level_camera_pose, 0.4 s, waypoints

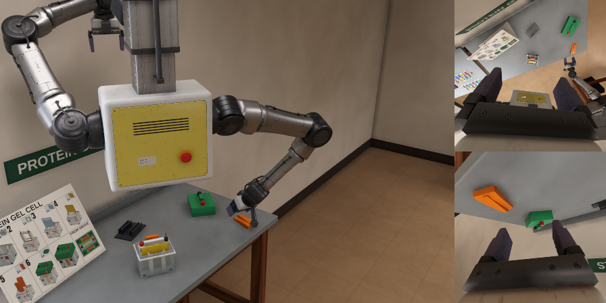R 52 945 1669, -40 75 54, -83 -5 -55, 74. L -436 288 1689, 0 100 1, 95 0 33, 94. Base. Camera 1069, 0 38 92, 100 -1 0
R513736667460575554417495445074 L391572672500600501595500533094 B500500500

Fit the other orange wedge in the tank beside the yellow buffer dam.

R530742676452555568418499443074
